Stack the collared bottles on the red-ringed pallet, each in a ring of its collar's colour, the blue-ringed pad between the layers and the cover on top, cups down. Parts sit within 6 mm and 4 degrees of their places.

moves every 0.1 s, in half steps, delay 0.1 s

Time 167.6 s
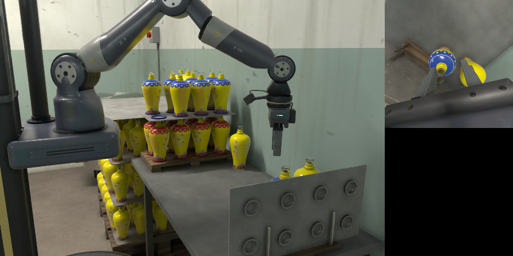C514 R564575468500600500520500598048e494473483

R513510476
R503502490
hold
hold
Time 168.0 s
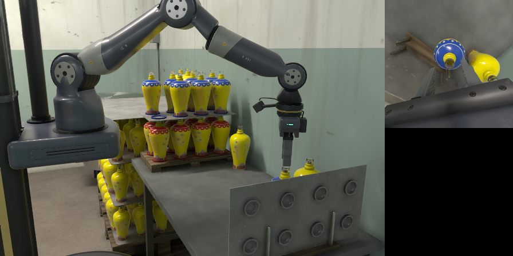C514 R566577464500600499522501598048e495476481

hold
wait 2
R497498503
hold
hold
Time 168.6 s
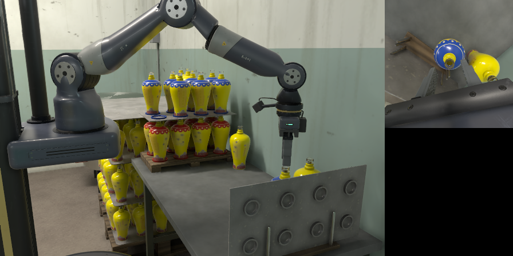C514 R566577464500600499522501598048e495475481

hold
R498518501
R498538501
R500540500
R500528500
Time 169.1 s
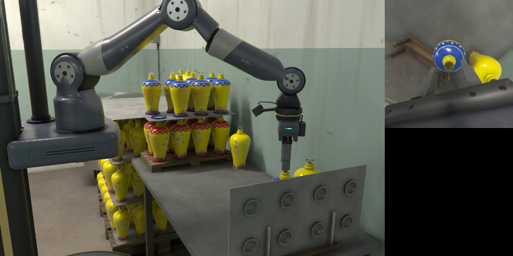C514 R566583464500600499522501598048e497479481

R498514499
R498504499
hold
hold
